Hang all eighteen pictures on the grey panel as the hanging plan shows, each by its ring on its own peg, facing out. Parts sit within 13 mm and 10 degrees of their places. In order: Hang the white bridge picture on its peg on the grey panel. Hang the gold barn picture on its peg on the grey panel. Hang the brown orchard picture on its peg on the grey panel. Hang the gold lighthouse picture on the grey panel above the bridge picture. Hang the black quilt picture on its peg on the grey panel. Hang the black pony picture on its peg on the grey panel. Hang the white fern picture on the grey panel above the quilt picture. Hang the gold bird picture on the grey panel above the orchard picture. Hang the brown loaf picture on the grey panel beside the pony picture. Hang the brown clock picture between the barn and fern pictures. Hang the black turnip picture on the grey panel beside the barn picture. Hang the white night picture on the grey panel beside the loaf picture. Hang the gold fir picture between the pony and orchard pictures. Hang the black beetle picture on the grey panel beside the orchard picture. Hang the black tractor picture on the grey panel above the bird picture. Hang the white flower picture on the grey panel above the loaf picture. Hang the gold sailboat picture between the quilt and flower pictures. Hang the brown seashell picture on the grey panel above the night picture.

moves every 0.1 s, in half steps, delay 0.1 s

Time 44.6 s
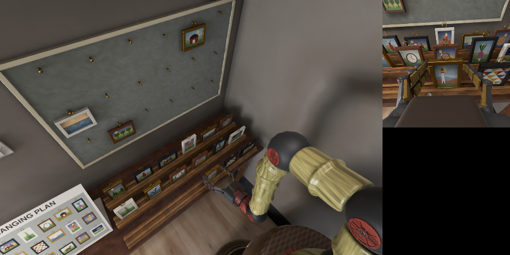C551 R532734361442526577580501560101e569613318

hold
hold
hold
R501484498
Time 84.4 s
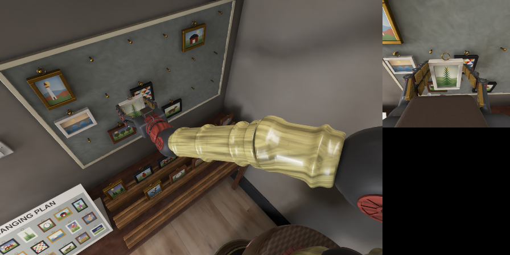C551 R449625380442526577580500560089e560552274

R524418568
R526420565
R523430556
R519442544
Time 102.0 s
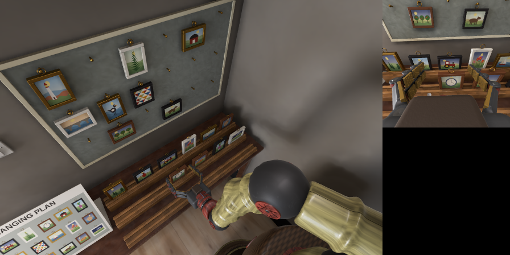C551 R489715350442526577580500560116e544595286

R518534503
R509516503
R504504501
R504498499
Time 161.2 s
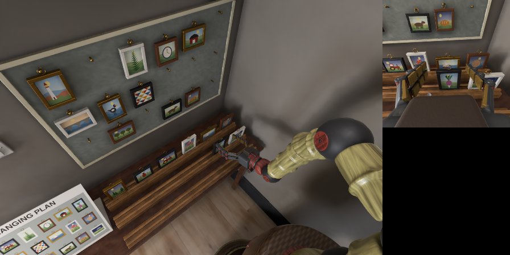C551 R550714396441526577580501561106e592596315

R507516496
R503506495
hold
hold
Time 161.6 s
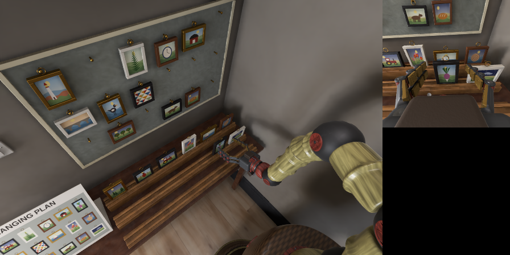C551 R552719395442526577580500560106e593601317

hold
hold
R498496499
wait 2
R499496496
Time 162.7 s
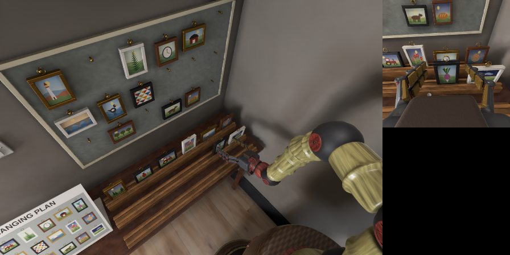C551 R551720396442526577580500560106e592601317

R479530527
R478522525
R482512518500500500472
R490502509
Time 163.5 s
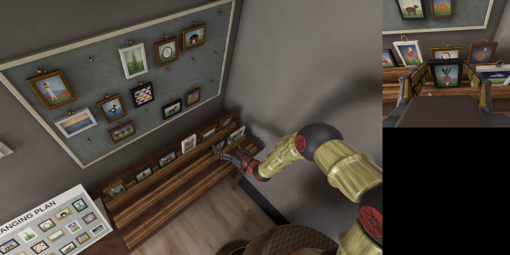C551 R546727403442526577580501560098e588609322

hold
hold
hold
R499484498
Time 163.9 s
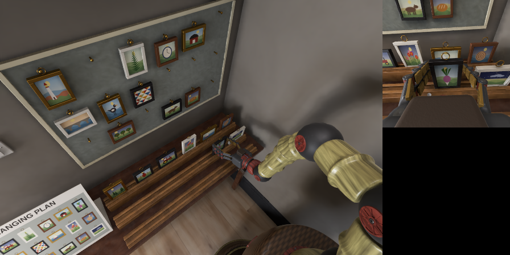C551 R546727403442526577580501560089e588608322

R499468498
R500442500
R499418504
R499400517
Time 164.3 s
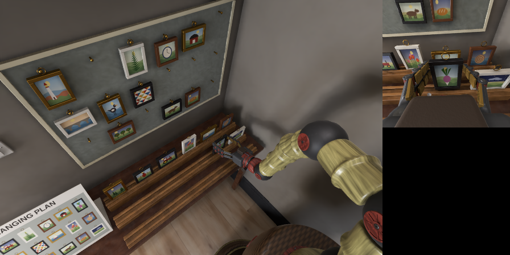C551 R546721403442526577580501560089e588603320

R496392530
R495392539
R494392543
R495392545
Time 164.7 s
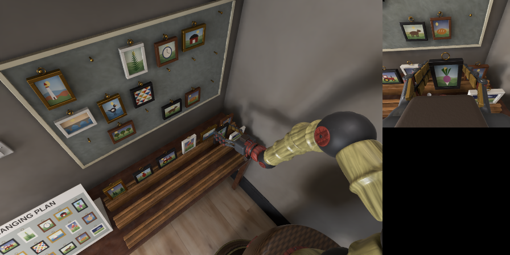C551 R545700409442526577580501560089e589587313

R495394547
R496396549
R496396549
R495396552502500499500
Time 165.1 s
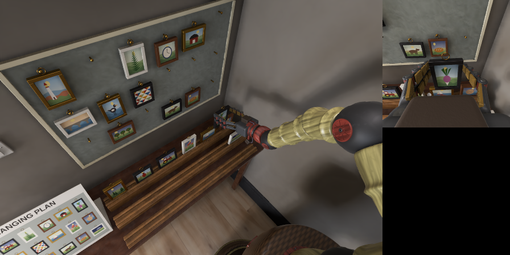C551 R544678419442526577580501560089e589574307

R495396552
R495398552
R495398554
R495398554
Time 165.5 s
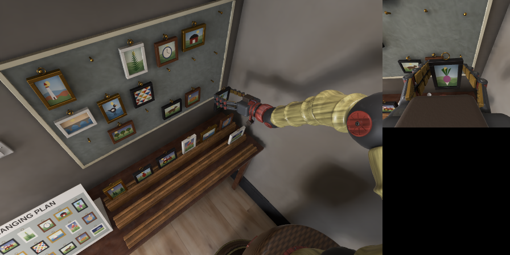C551 R543657431442526577580500560089e589565304

R495400554
R495400554
R495400554
R495398554
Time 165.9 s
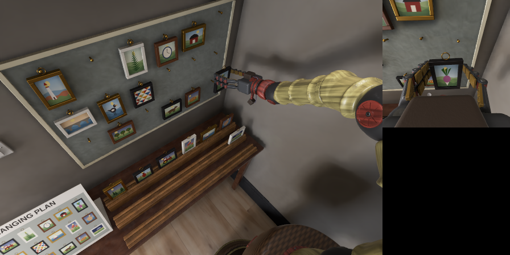C551 R542637443442526577580500560089e589559304

R495398554
R496400556
R495404554
R495414547
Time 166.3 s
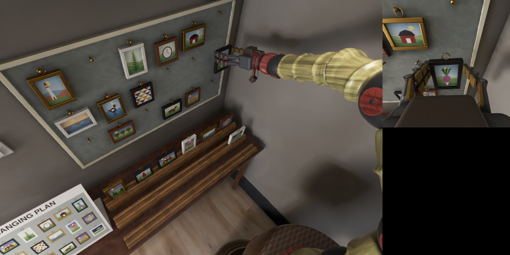C551 R541618454442526577580500560089e589555307

R496428537
R498450521
R499466511
R499482502
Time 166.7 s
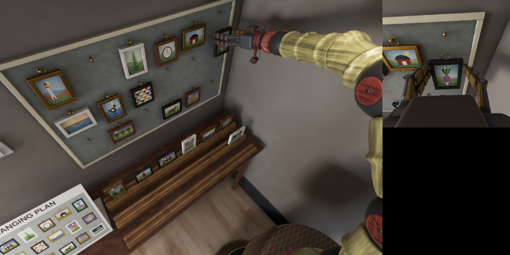C551 R540602465442526577580500560089e588553311

hold
hold
hold
hold
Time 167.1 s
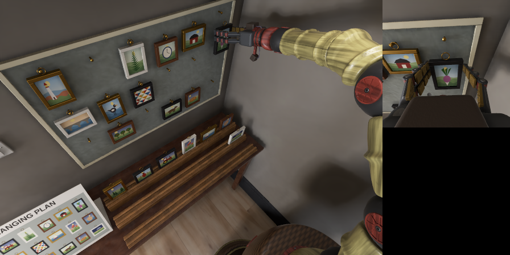C551 R540600465442526577580500560089e588553311

hold
R500496494
hold
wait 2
R498484499
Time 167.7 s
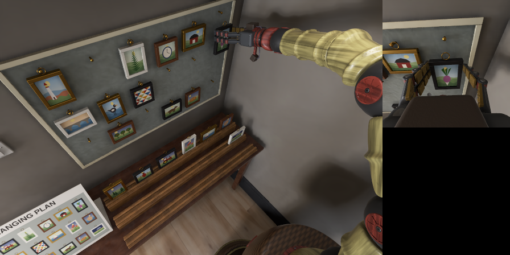C551 R540600465442526577580500560089e588553311

R494472502
R491462505
R490458507
R490464507
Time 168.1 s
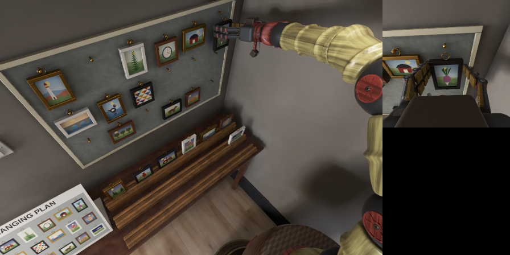C551 R538595467442526577580500560089e588552311

R490474509500500500500
R489488512
R486494515
R486500510
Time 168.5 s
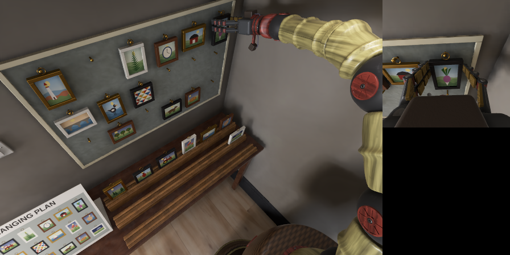C551 R536591470442526577580500560089e587553313

R491500505
R496498499
R499500496
R501500496
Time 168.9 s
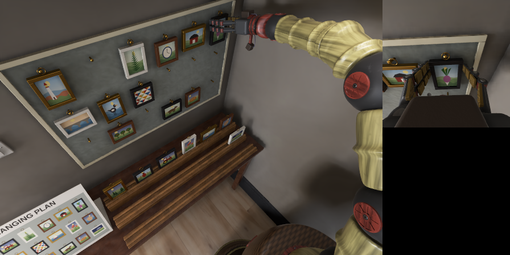C551 R534592472442526577580500560089e586554315

hold
hold
R499496496
R499496496500500500512
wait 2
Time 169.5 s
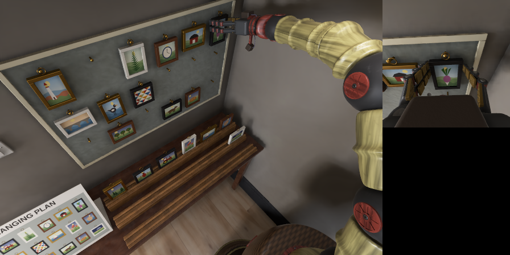C551 R534593472442526577580500560089e586554316

hold
hold
hold
hold
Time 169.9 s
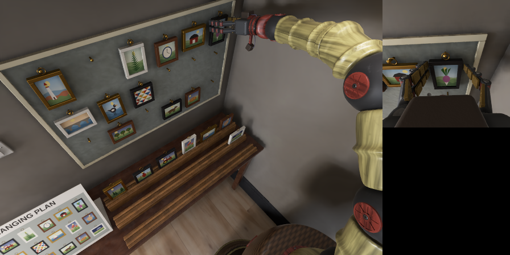C551 R535592472442526577580500560101e586554316

hold
R500496494
R506496486
R515496475
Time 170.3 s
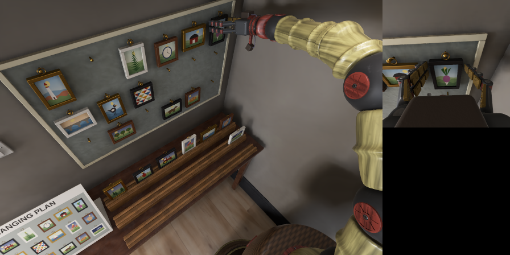C551 R535593471442526577580500560101e586554316

R529498458
R539506442
R547530434
R551552433500500500531
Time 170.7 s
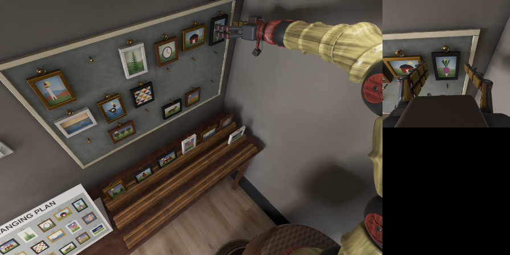C551 R542594462442525577580500560101e589550309

R548572438
R546580443
R540586446
R540588451
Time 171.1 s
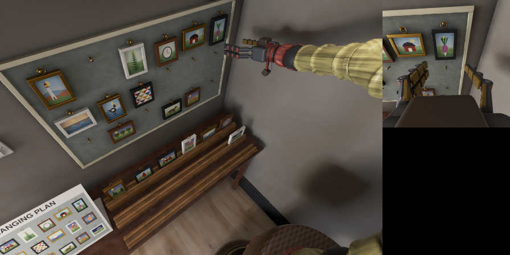C551 R551608451442525577580500560101e592549301

R538590451
R536592454
R533592457
R532592459
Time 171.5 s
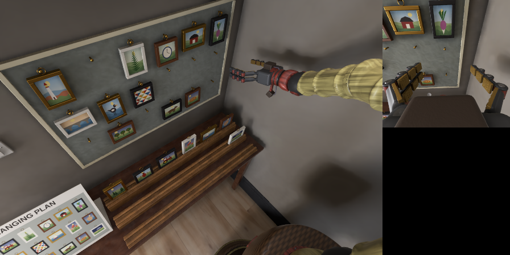C551 R560630441442525577580500560131e595552301

R530594460
R530596462
R529598464
R528596467
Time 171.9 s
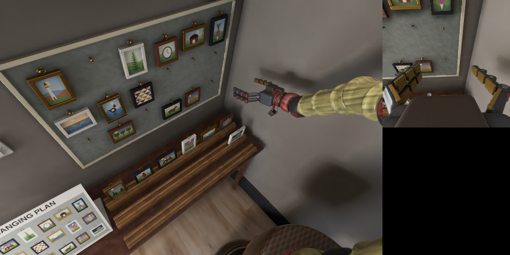C551 R566648434442526577580500560132e599559305

R528596467
R526598467
R522598468
R521600471
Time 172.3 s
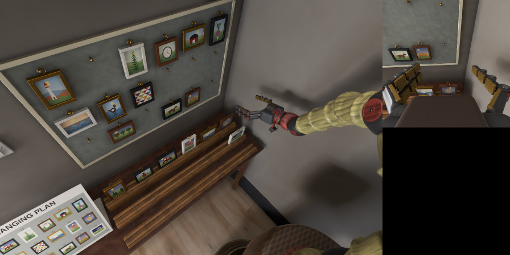C551 R572673427442526577580500560132e603569312

R519602473
R520602475
R517602478
R515602481
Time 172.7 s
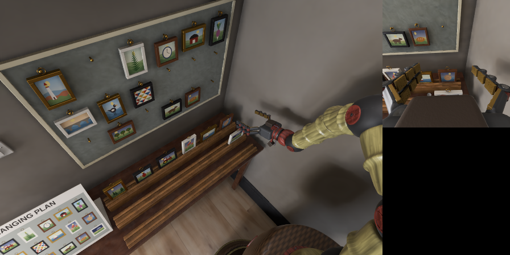C551 R577695422442526577580500560132e607582321

R513602481
R510598485
R507586488
R504568493
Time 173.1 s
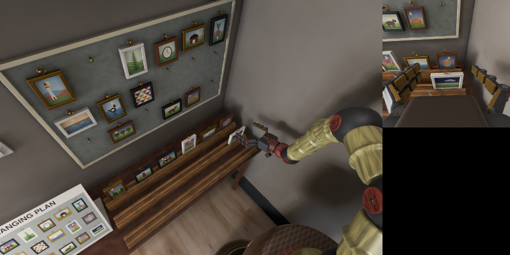C551 R579718419441526577580500561132e611600330

R503546495
R501528496
Re498520494
R499500498
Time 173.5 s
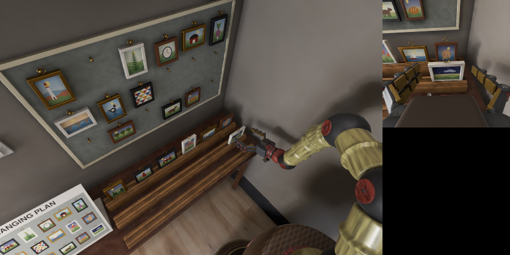C551 R580727419442526577580500560132e613610333

hold
hold
hold
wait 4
R495506506
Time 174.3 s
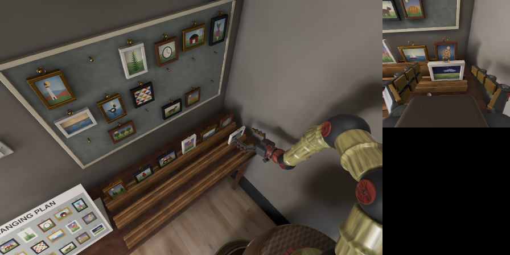C551 R580727419442526577580500560132e613611333

R489516514
R482526522
R477528528
R478522523
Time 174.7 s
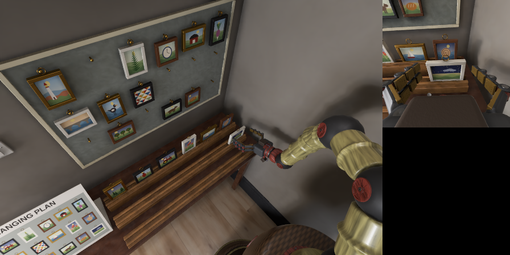C551 R578730421442526577580500560132e611615335

R484512517500500500476
R490502509
R495496504
hold
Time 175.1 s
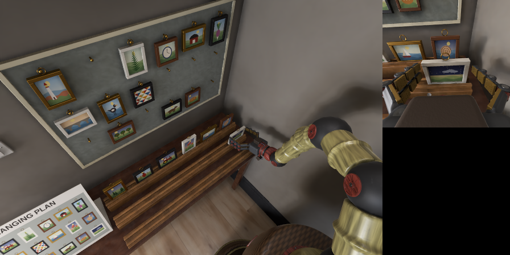C551 R574735427441526577580500561132e609619337

R499496498
hold
hold
hold
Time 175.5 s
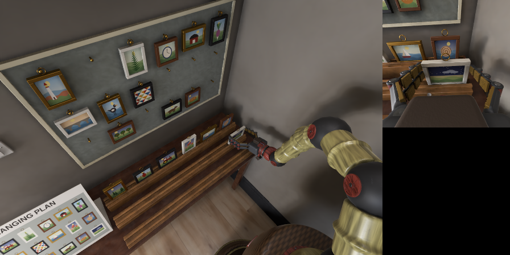C551 R574735427442526577580500560119e608619338

hold
R499484498
R499468498
R500440500e494458481
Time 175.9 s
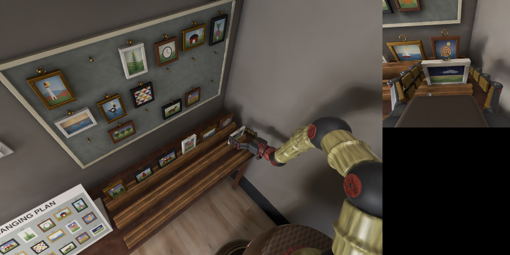C551 R574734427442526577580500560119e608619337

R498416501
R493396506
R486388515
R475390528
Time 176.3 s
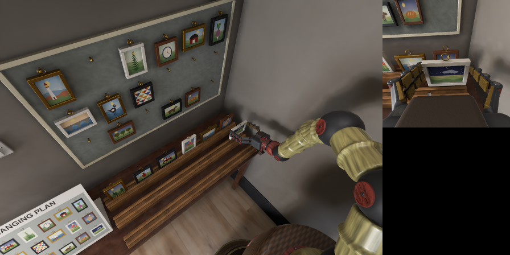C551 R573722427442526577580500560119e607605332

R464398540
R451414554
R442428563
R434446572502500499500
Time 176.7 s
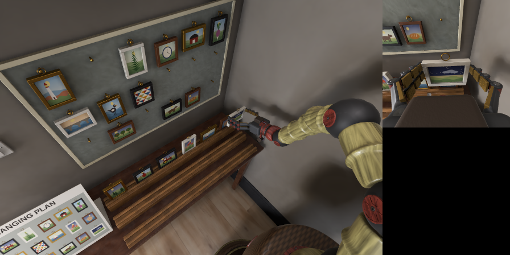C551 R566698436442526577580501560119e601591328

R429462577
R428478580
R429488577
R436496567
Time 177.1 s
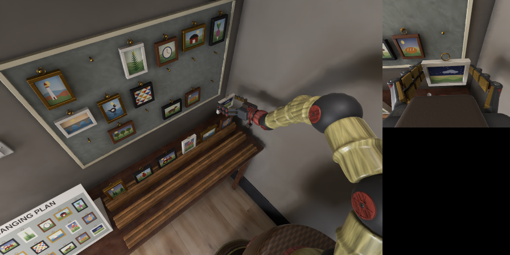C551 R551690453441526577580500561119e592592333

R449500553
R467500535
R479498519
R492498507
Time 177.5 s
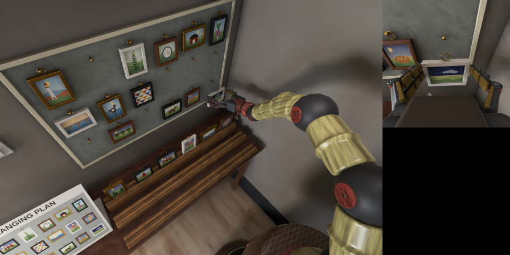C551 R539691466441526577580500561119e586598339

hold
hold
hold
R498486499
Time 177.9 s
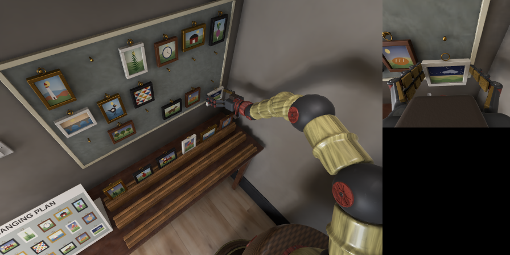C551 R538691467442526577580500560119e585599339

R495474504
R493462506
R492458509
R490464509
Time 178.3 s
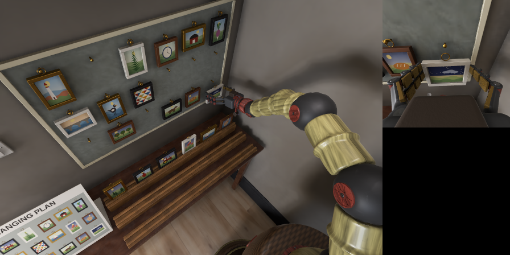C551 R537686468442526577580500560119e585597339

R490476509
R487488512
R486494515
R489500512
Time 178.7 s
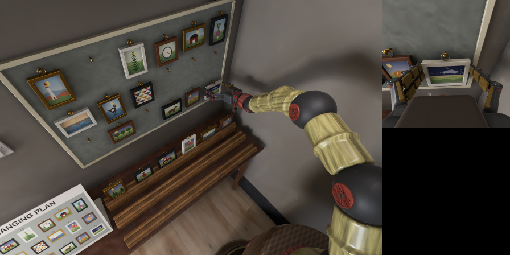C551 R535682472442526577580500560119e584595339

R493500506
R496500501
R498500499
R499500498
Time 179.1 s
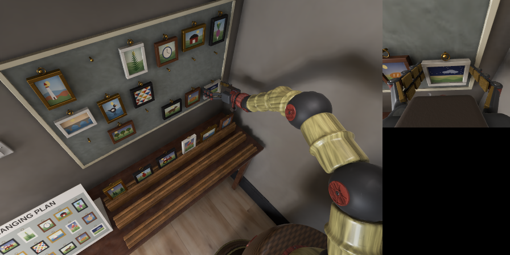C551 R534683474442526577580500560119e583597340

hold
hold
R501498496500500500512
hold
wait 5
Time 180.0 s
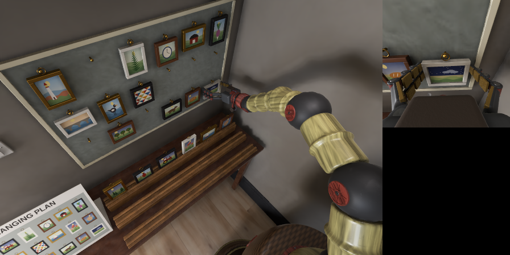C551 R533683474442525577580500560119e583598341

hold
hold
hold
R502494493
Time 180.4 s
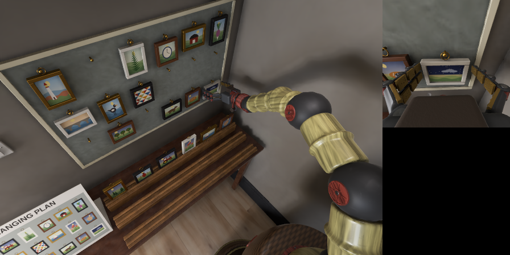C551 R534684474442526577580500560131e583598341

R509494483
R521496465
R530494445
R523498424
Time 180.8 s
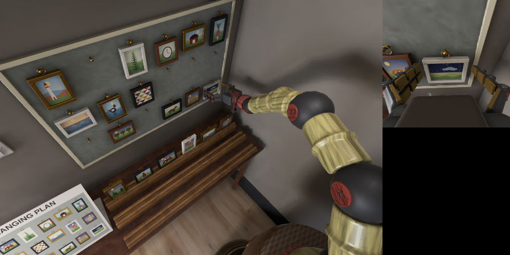C551 R536684470442526577580500560131e584596339

R504500407500500500500
R479506396500500500475
R458506396
R448510401
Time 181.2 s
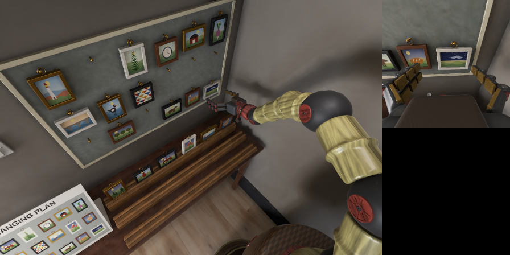C551 R538685452442526577580500560131e585588330

R440510405
R437510406
R433510407
R431510410
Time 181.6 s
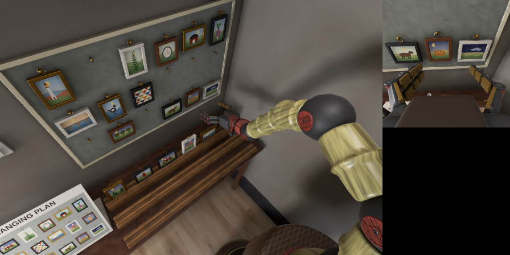C551 R527687434442526577580500560123e578583321

R428510413
R427510415
R427512415
R425512418
